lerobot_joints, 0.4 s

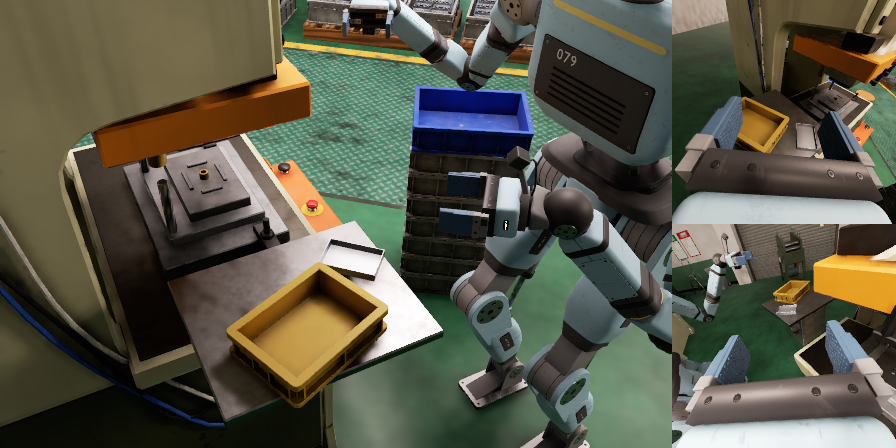R joints -16 34 50 125 -60 77 -46, 369 -489 1296, 60 80 -7, 80 -60 -1, 94. L joints 26 18 -10 119 -126 55 -17, 620 178 1315, 71 -70 -7, -70 -71 -6, 94. Torso joints 471. Camera 1164 782 1940, -37 -67 -65, -87 49 0
{"right_j1.pos": -15.9, "right_j2.pos": 34.0, "right_j3.pos": 50.2, "right_j4.pos": 125.4, "right_j5.pos": -60.4, "right_j6.pos": 76.5, "right_j7.pos": -45.6, "right_grip.pos": 100, "left_j1.pos": 26.3, "left_j2.pos": 18.1, "left_j3.pos": -9.9, "left_j4.pos": 119.0, "left_j5.pos": -126.1, "left_j6.pos": 55.2, "left_j7.pos": -17.5, "left_grip.pos": 100, "t1.pos": 470.8}

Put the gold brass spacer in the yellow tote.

{"right_j1.pos": -15.8, "right_j2.pos": 34.0, "right_j3.pos": 50.1, "right_j4.pos": 125.3, "right_j5.pos": -60.4, "right_j6.pos": 76.6, "right_j7.pos": -45.6, "right_grip.pos": 100, "left_j1.pos": 26.3, "left_j2.pos": 18.0, "left_j3.pos": -9.8, "left_j4.pos": 119.1, "left_j5.pos": -126.1, "left_j6.pos": 55.3, "left_j7.pos": -17.5, "left_grip.pos": 100, "t1.pos": 439.9}
